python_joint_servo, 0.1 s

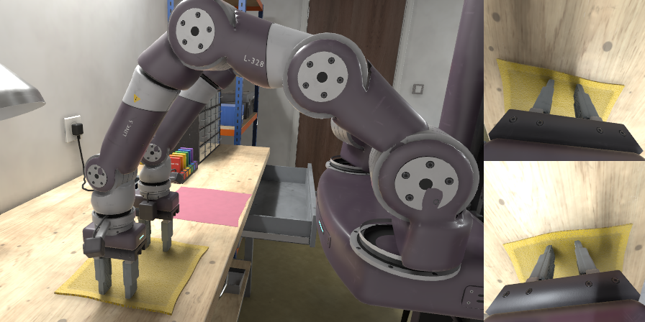R joints -18 46 23 76 -1 36 -70, 499 -46 168, 0 -1 -100, -100 3 0, 40. L joints -9 49 12 87 0 31 -81, 504 118 168, 1 0 -100, 100 0 1, 40. Torso joints 775. Base. Camera 215 603 562, 14 -95 -27, -99 -15 4
right.servo_j([-0.318, 0.796, 0.396, 1.319, -0.010, 0.628, -1.217])
right.gripper.move(0.040)
left.servo_j([-0.161, 0.849, 0.215, 1.523, -0.007, 0.541, -1.406])
left.gripper.move(0.040)
torso.move(0.775)
base.move(0.000, 0.000, 0.000)

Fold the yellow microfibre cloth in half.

right.servo_j([-0.317, 0.826, 0.398, 1.301, -0.007, 0.620, -1.221])
left.servo_j([-0.160, 0.863, 0.215, 1.511, -0.004, 0.543, -1.409])
torso.move(0.774)
